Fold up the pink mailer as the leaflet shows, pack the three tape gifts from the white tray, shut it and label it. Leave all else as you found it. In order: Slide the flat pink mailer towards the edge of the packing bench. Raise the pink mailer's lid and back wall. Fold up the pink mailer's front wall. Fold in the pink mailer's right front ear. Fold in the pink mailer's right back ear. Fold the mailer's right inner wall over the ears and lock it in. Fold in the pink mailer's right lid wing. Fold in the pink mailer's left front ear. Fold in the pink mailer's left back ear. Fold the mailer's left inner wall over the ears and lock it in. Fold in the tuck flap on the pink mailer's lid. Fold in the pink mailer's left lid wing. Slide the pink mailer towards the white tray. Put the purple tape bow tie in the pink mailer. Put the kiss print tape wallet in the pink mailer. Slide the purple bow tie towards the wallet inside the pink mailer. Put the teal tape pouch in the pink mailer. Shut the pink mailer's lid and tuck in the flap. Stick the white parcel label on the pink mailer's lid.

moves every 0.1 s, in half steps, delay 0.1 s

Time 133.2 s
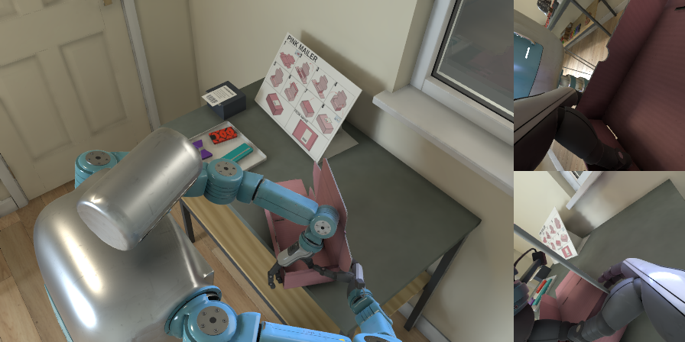C548 R548779414422520559563531572088t524495624i521598625m503597625e552713321 L526787406520594473598481507091t526503624i521409625m504387624e477720438

Rt485501500
Rt483501500m501498501
Rt482501499m501499501
R490510500501498496500t480501499 L504500499
R490512498503498493500t479501498
R490514498505498491500t477502498m501498500 L504502499500502500500
R490516498505498491500t476502498m501498500
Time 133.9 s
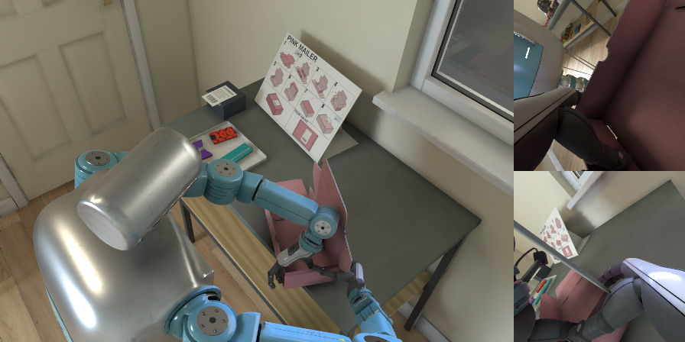C548 R548779414422520559563531572089t523495625i521598625m504598626e552713321 L526787406520594473598481507091t526503624i521409625m504387624e477720438

R490518498503498491500t475502497 L504504499
R489518496503498491500t473502497 L504504499500504502500
R489520496504498489500t472503497m501499500 L504506499
R489520496504498489500t471503497
Rt471508497
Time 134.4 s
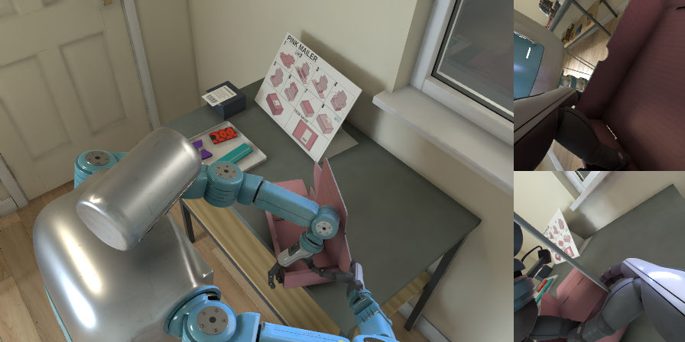C548 R547779414422521559563527573093t521491623i521599625m504599625e552714320 L526787406519594473598483507091t525504624i521409625m504387624e477720435

hold
R491520497t471511497
Rt471512497m500497500
R491520497503498495500i500499500 L504506499498502500500
R496520499503500506500t471513498 L504506499496504501500
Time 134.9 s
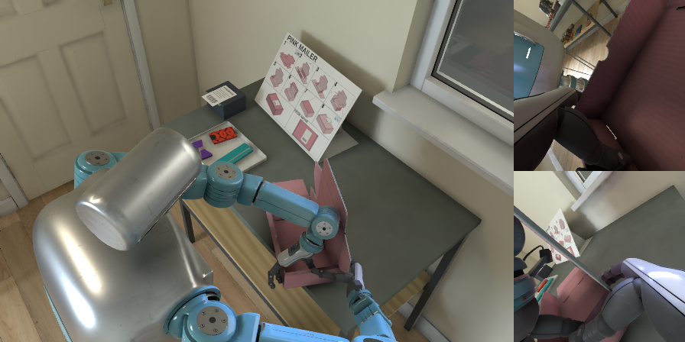C548 R547779414422522559563527573094t519490623i521599625m504600625e552714320 L526787406519594473598483507091t525504624i521409625m504387624e477720435

R498518498503502518500t472514498m501496500 L504504499494504499500
R500514500502502524500t476517499 L504504499492504499500
R503502504503502530500t495511500m499495501 L502506500492504499500
R500500502501502532500m498494501 L502506500492506499500
R501498504501504530500t506506502 L502504500492506499500
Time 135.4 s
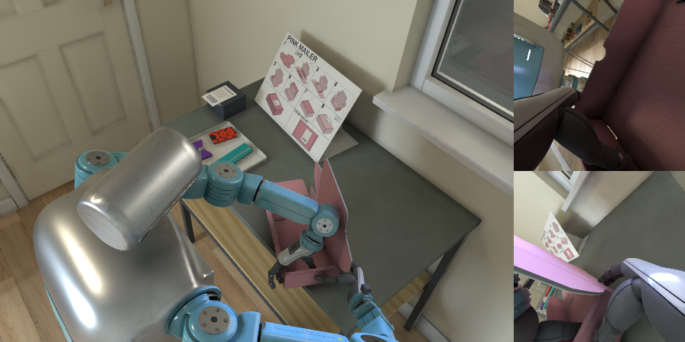C548 R549779414421505561558539572084t489501620i521598625m506601624e552717323 L526787406519593468598483508091t525504624i521410625m504387624e477721436

R495496509499508518500t510503503m498493501 L502504500
R490496512497510505500t513502504m497492501
R485498510495504491500t517502505m497491501
R483498511497498482500t522501505
R483500511499496482500t524501506
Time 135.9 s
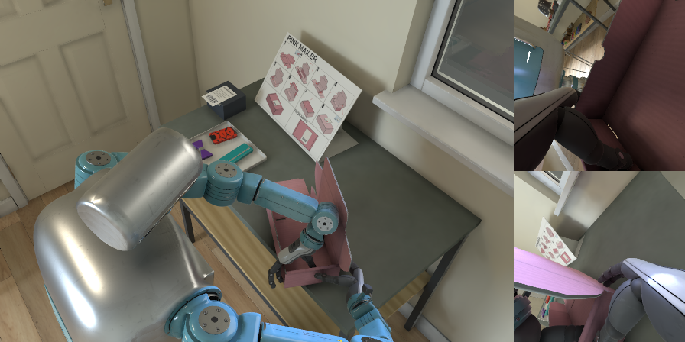C548 R549779414424504565560542568084t490500620i521598625m505600625e552717322 L526787406518592466598483507091t526504624i522409625m504387624e476721437

R483500511498496486500t526501505
R483500511498498488500t527502505m497492501
R483500511498498490500t526504504
R483498511498498490500t529505503
R483500511498500490500t530507502
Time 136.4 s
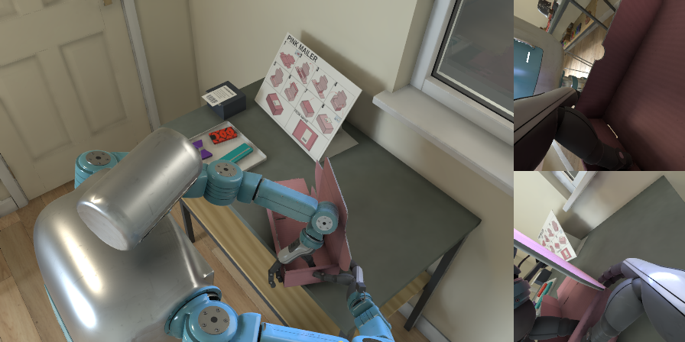C548 R548780414423516562563532571089t505494623i521598625m504599626e552716321 L526787407519592466598483507091t527504624i522409625m504387624e476721438

R484500513498500490500t530507501
R484498513499500492500t528509500
R484498513497500496500t524510500
Rm499492500
R486496512t520511501
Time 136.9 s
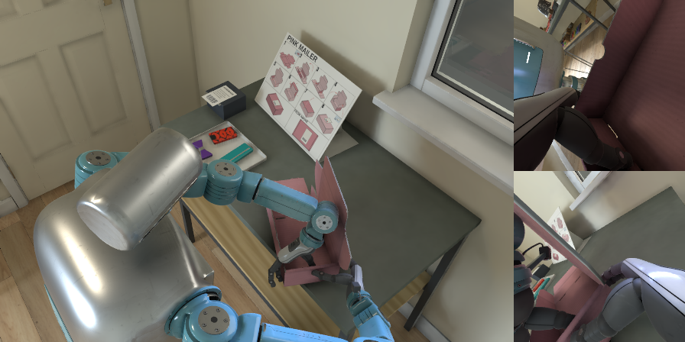C548 R548781414423524560564526572091t518492624i521599625m503599626e552716320 L526787407519592466598483508091t527504624i522409625m504387624e476721438

Rt519512501
R486496512499502506500t518512501
R489496510502498510500t517513501i499499501
R493498505502492514500t517513501m499491500
R496498503505488517500t515513501m500490500
R500498500505488519500t510513501
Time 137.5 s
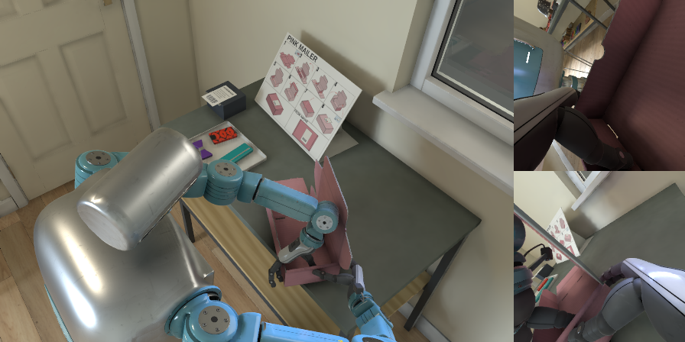C548 R548781414421520558561526575092t523493624i521600625m503600625e552716322 L526787407519592466598483508091t528505624i522410625m504387624e476721438

R498498502501492522500
R496498503500496524500t497506501i500498500m502490500
R496496503498498527500t494501501i501499500m502490501
R494496503498498527500t492498501i501501499m502490501
R495496505500498526500t490495500m502490501
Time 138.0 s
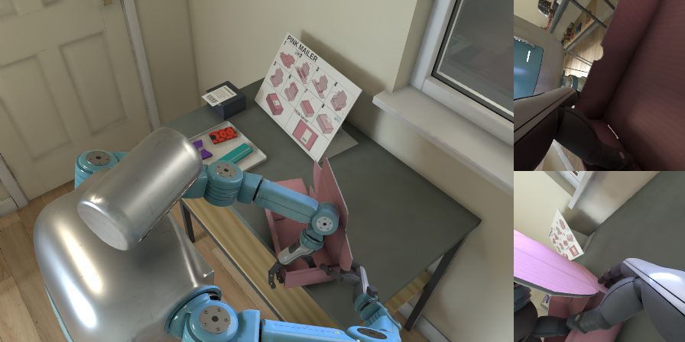C548 R550780413416504555552535578078t531505625i521597626m503599624e551719327 L526787406519592466598483508092t527505624i521410625m504387624e477721437

R495496505500498524500t488492499
R493494507493498523500t490493499m501489501
R491492507489500520500
R485492508491506509500 L500504500
R481494509494510501500
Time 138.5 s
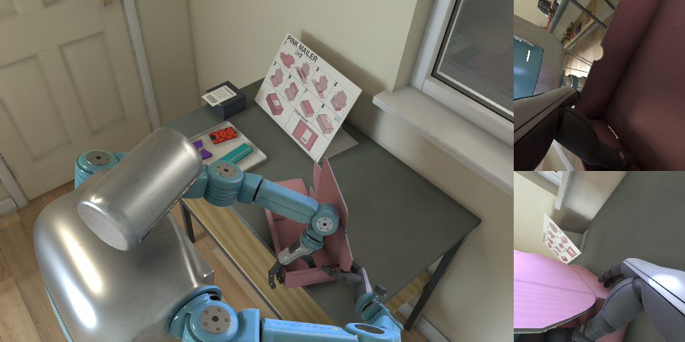C548 R551779414418492557547548574087t516496625i521598625m505599625e551720329 L526787406519592466598483508092t527505624i521410625m504387624e476721437

R479496509495512495500m500490502
R479496507497510494500
R483498505499504496500
Rm499490501
hold
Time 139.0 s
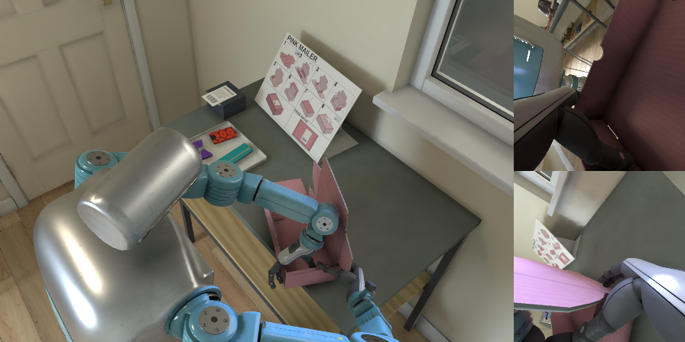C548 R550778416425498567557549565088t516496625i521599625m506598626e552716323 L526787406519592466598483508092t527505624i521410625m504387624e476721437

R488498504503496504500m498490501
hold
R488500504499496496500m498491500
R486500504498494490500
R486500504498492488500
R488500502498492488500
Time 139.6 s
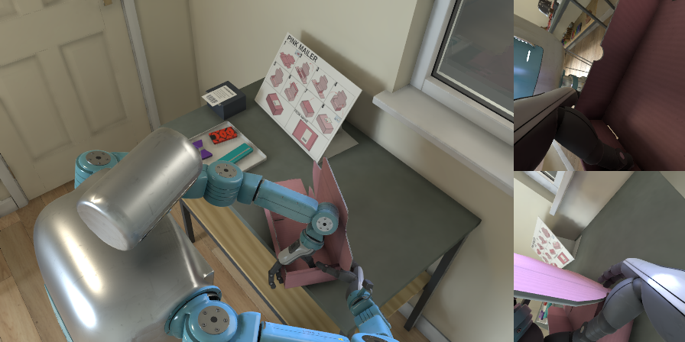C548 R549778416425503566560546566087t516496625i521599625m504598625e552716322 L526787406519592466598483508092t527505624i521410625m504387624e476721437

R488502502500494488500
R488504502500494488500
R488504502500494488500m499493501
R488504500500496488500t498500499
R486506500500496488500
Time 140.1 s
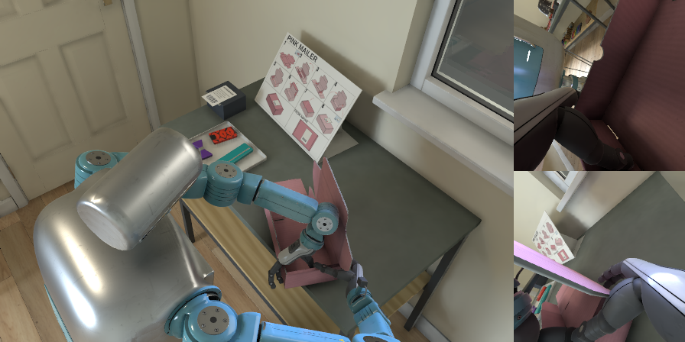C548 R549779416424513564563539567087t518495625i521599625m504597625e552715321 L526787406519592466598483508092t527505624i521410625m504387624e476721437

R486506502502496488500t495500499m500494500
R486508502502496488500t493499499
R486508500500496488500t491499500m500495500
Rt489500500m501496500
R488508502499498494500t486500500m501497500
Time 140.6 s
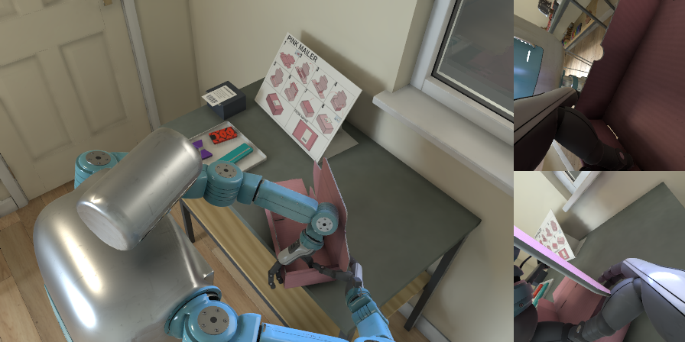C548 R548779416425520563566532568087t523495624i521599625m503596625e552715319 L526787406518592466598483508092t527505624i521410625m504387624e476721437

Rt485500499
Rt483500499m500498500
Rt482501499m500498501
R488508504501496494500t480501499
R488510504500496490500t479501498m501498500
R488512504500496488500t478501498m501498500
R488514504500496486500t476501498m501499500
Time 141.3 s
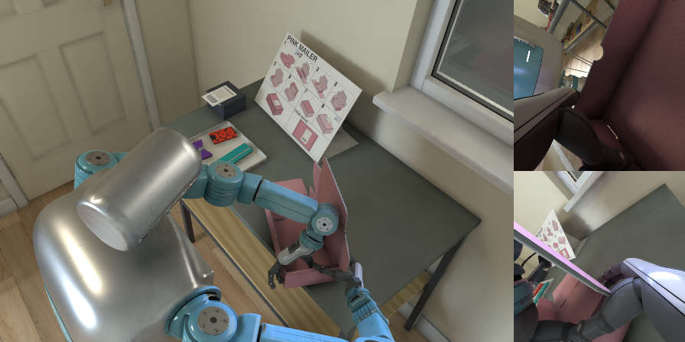C548 R548779416425521563566530569088t523495624i521599625m504596626e552715319 L526787406518592466598483508092t527505624i521410625m504387624e476721437

R488516504500496486500t475501497
R488516502500496486500t474502497m501500500
R488518502500494484500t472502497
R488520502500494484500t470502497m500501500
Rt468502497
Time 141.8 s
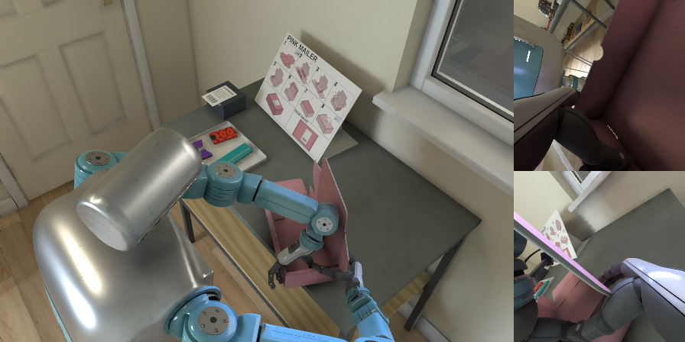C548 R548779416425524561566526571088t525495624i521599625m505597625e552715319 L526787406518592466598483508092t527505624i521410625m504387624e476721437

hold
Rt466502496m500501500
Rt465502496
Rt464503495 L502504500498504498500
L502504502498502498500
L503502504498500498500
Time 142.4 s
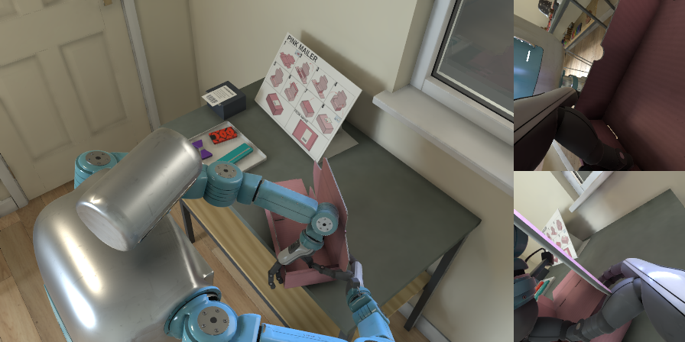C548 R548779416425524561566526571088t525495624i521599625m505598626e552715319 L526787406519592466598483508092t527505624i521410625m504387624e476721437

Rt464502495 L503502506498498498500
L501504506498496498500
L501502508500492500500t495500500
R490520502 L501502508500490500500
L502502510502488500500t498500500
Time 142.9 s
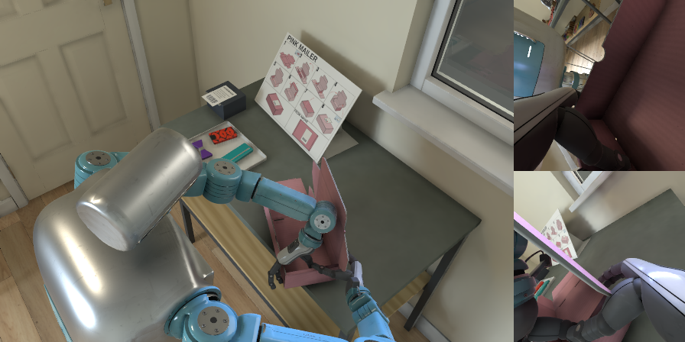C548 R548779416425524561566526571089t525494624i521599625m505598625e552715319 L526788407520592467598483514091t523505624i521410625m504387624e476722440

L500500510502488500500t498499500
L500500512502486500500
L502500510502486500500
Lt499500500
hold
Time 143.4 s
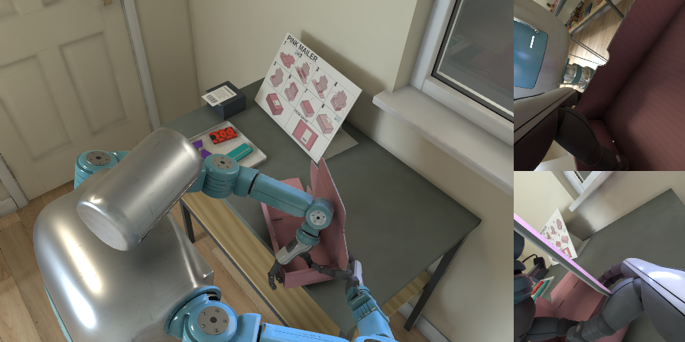C548 R548779416425524561566526571090t524494624i521599625m505598625e552715320 L526787408524593471595483526090t520504624i521410625m504387624e474723445

hold
R493520497499498494500
R495518497498500502500t465504496
R498516498499500506500
R499514496499500508500
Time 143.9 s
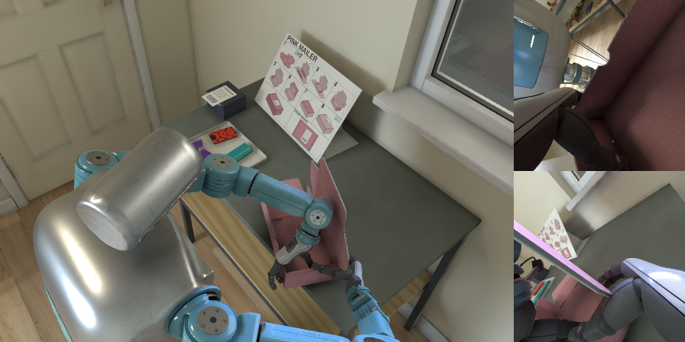C548 R548779416424520561565531570089t521494624i521599625m505598625e552714320 L526787408524593471595483526091t519504624i521410625m504387624e474723445

R499512496500500510500t469504496
R501512496500502510500
R505512493500502512500t473504495
R505512493500500512500t476504496
R507510493500500514500t479504496 L503502506
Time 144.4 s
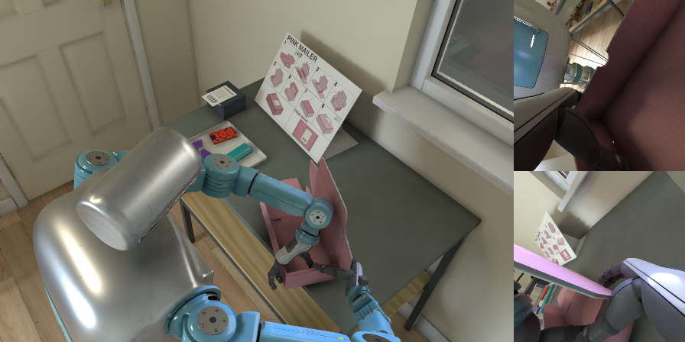C548 R548778417423509563561541568089t510495624i521599625m505598625e552715322 L525787408524593471595483526090t519504624i521410625m504387624e474723445

R509510493500500514500m499500500
R515510492502498514500t486503497
R523510490504496516500t490504498
R526508488506496515500t493504499
R527508490508496513500t496505500 Li500502500
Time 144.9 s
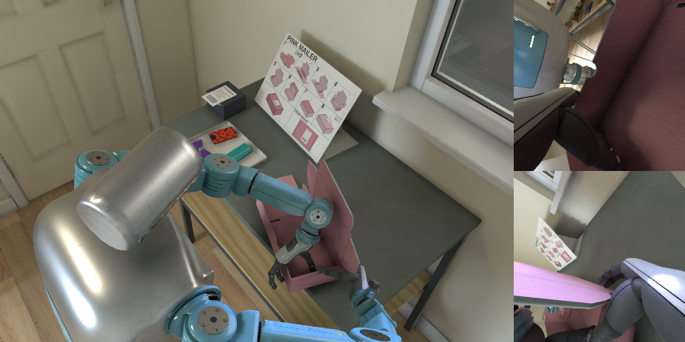C548 R551777416423496563553549569091t502493622i521599625m504599625e552716325 L526787409524593472595483526089t519504624i521414625m504387624e474723445

R517506493t499506501
Rt498507501
R504504497502500500500t500506502
Rt502505502
Rt504504502
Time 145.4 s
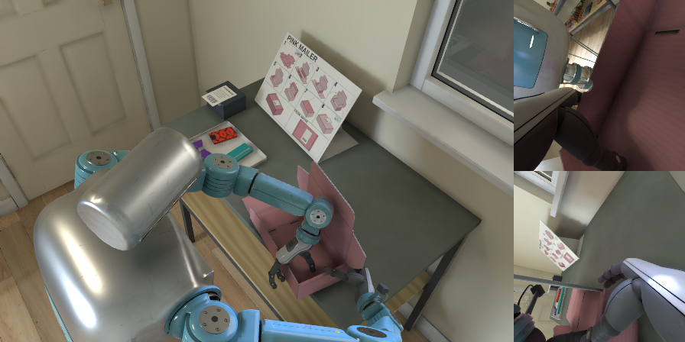C548 R554777415422490562550550571088t504496624i521599625m504599625e552719327 L526787409524593472595483526088t519504624i521415625m504387624e474723445

Rt504504501 L498498498t496500500i500487500m500515501
Rt505504501 L489482494500498500500t496505500i500483500m500510501
Rt505503501 L478460489500494502500t496507500e490484542
Rt505501500m500499500 L476438488499484504500t497506499m500499500e490474550
Rt504500500 L478424489499474506500t498504499i500498500
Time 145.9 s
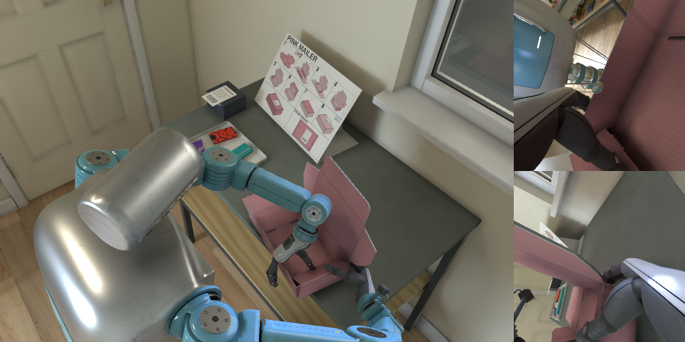C548 R554778415422490562550549571085t513499625i521599625m504599625e551719328 L523782407525593473594483529096t515510624i522398625m504397625e473722450

Rt503499500 L483426493499472506500t499500500
L485440494499474508500t501499501i500499500
Rt501498500 L492464501497476509500
L499484508497474507500
Rt500499499m500498500 L503498518499470506500
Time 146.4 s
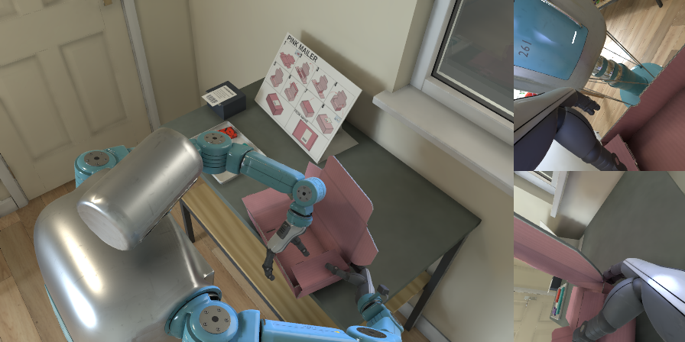C548 R554778414422490562550549571087t516497625i521599625m504599625e551719328 L519767406525594478585489552096t515510624i522397625m504396625e470716460

L505502519499466508500
Rt499499499 L505504521497464509500
L503506522497464509500e484502525
L504506524499464508500
Rm501500500 L506504523499464508500
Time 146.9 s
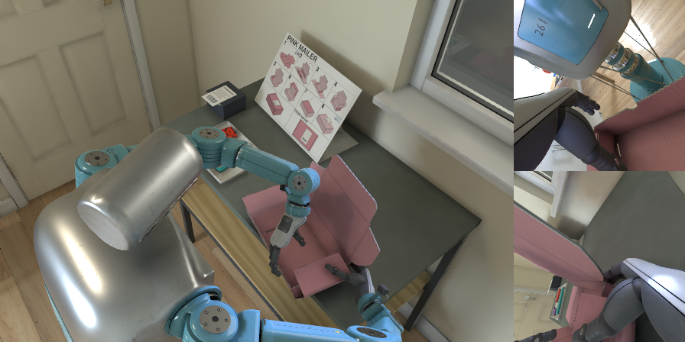C548 R554778414422490562550549571088t516495624i521599625m504598625e551719328 L520767412524596485565495576096t515510623i522397625m504396625e465718466

L505504521497464509500
L505504521497464509500
Rm500501500 L505504521499464508500
Rt499501501 L505504521499464508500
L506504523499464508500
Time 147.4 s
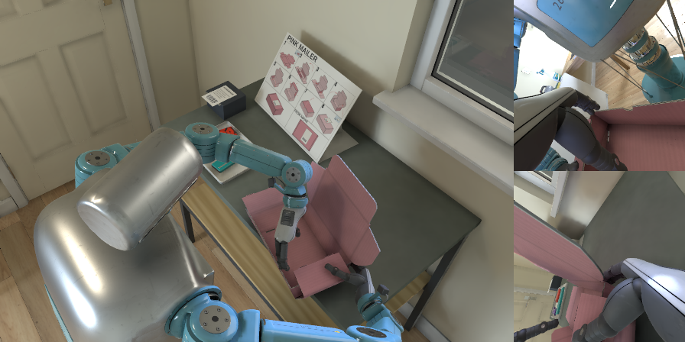C548 R554778414422490562550549571089t516495624i521599625m505598625e551719328 L522768418521598492536500593096t515510623i522397625m504396625e460719472

L506504523499464508500
Rt499501500 L508508523497462509500e483498519
L509514521498462510500
Rt498501500 L509516521499464508500
L512518523499464508500
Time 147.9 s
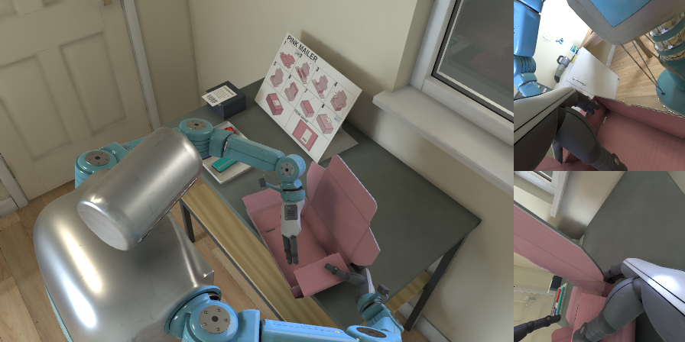C548 R554778414422490562550549571089t516495624i521599625m505599625e551719328 L523771424514599496502503600096t515510623i522397625m504396625e456719477

L512520523499464508500
L512520523499464508500
L512518523499464508500
L511518521499464508500
L511520521499464508500
